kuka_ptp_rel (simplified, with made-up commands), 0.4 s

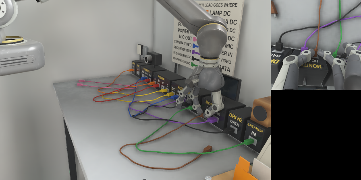R joints 18 64 -37 79 -112 -62 42, 573 -410 910, 9 5 -99, 11 99 6, 6, tips 0 -16 174, 30 95 176, 0 14 177, -30 100 175. Torso joints 879. Base. Camera -112 -824 1267, 62 71 -34, 75 -66 0

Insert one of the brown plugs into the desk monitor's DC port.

PTP_REL {A1 0.05, A2 0.04, A3 0.02, A4 -0.08, A5 0.00, A6 -0.04, A7 0.02}
GRIP(11.0)
SET_thumb({thumb_x 0.0, thumb_y -15.6, thumb_z 5.4})
SET_middle({middle_x 0.0, middle_y 26.3, middle_z 11.4})
